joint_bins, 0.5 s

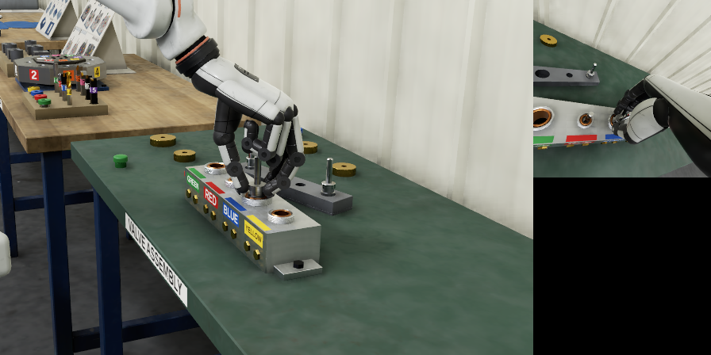R joints 65 5 107 12 37 -41, 372 -512 940, 3 -2 -100, 68 -74 3, 18, tips 21 44 177, 34 83 178, 9 84 179, -14 61 79, -31 59 72. Torso joints 378. Base. Camera -371 -1202 1275, 71 64 -31, 68 -73 3

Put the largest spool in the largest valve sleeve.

128 129 126 130 131 122 45 127 112 132 130 137 130 128 137 131 128 128 128 128 128 128 128 128 128 128
